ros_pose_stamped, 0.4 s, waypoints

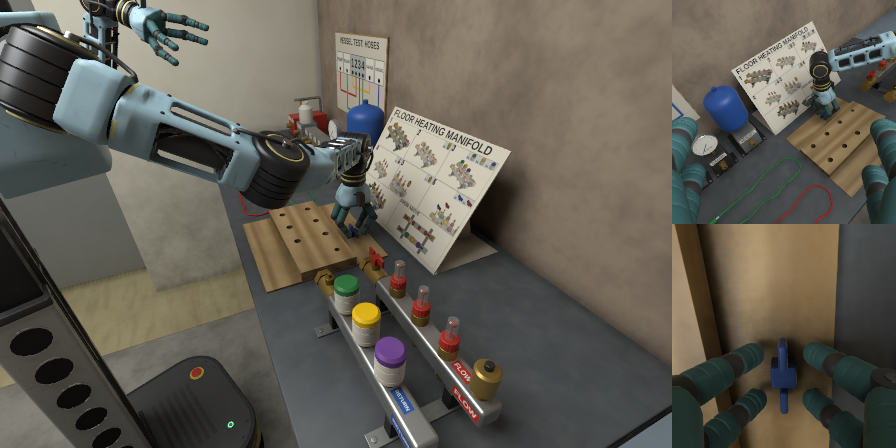R 556 -245 20, -1 0 -100, 92 -39 -1, 25, tips 18 -21 130, 19 21 130, -19 21 130, -19 -21 130. L 399 155 449, 54 -72 -44, -84 -49 -24, 112, tips 19 66 131, 19 -66 131, -19 -66 131, -19 66 131. Base. Camera 24 -773 514, 56 63 -54, 73 -68 -4
right_pose: {position: {x: 0.5556, y: -0.2453, z: 0.0203}, orientation: {x: -0.833, y: -0.554, z: 0.004, w: 0.001}}
right_gripper: {position: 0.0252}
right_thumb: {thumb_x: 0.0183, thumb_y: -0.0206, thumb_z: 0.1302}
right_index: {index_x: 0.0186, index_y: 0.0208, index_z: 0.1304}
right_middle: {middle_x: -0.0186, middle_y: 0.0211, middle_z: 0.1301}
right_ring: {ring_x: -0.0186, ring_y: -0.0206, ring_z: 0.1301}
left_pose: {position: {x: 0.3986, y: 0.1553, z: 0.4486}, orientation: {x: 0.702, y: -0.474, z: 0.503, w: 0.171}}
left_gripper: {position: 0.1117}
left_thumb: {thumb_x: 0.0186, thumb_y: 0.0661, thumb_z: 0.1310}
left_index: {index_x: 0.0186, index_y: -0.0662, index_z: 0.1310}
left_middle: {middle_x: -0.0186, middle_y: -0.0662, middle_z: 0.1310}
left_ring: {ring_x: -0.0186, ring_y: 0.0661, ring_z: 0.1310}
base: {forward: 0.0000, left: 0.0000, turn_left: 0.000}

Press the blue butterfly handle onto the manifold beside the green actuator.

right_pose: {position: {x: 0.5562, y: -0.2451, z: 0.0199}, orientation: {x: -0.831, y: -0.556, z: 0.003, w: 0.004}}
right_gripper: {position: 0.0052}
right_thumb: {thumb_x: 0.0183, thumb_y: -0.0099, thumb_z: 0.1276}
right_index: {index_x: 0.0186, index_y: 0.0053, index_z: 0.1262}
right_middle: {middle_x: -0.0186, middle_y: 0.0065, middle_z: 0.1264}
right_ring: {ring_x: -0.0186, ring_y: -0.0059, ring_z: 0.1264}
left_pose: {position: {x: 0.3983, y: 0.1547, z: 0.4488}, orientation: {x: 0.702, y: -0.475, z: 0.503, w: 0.171}}
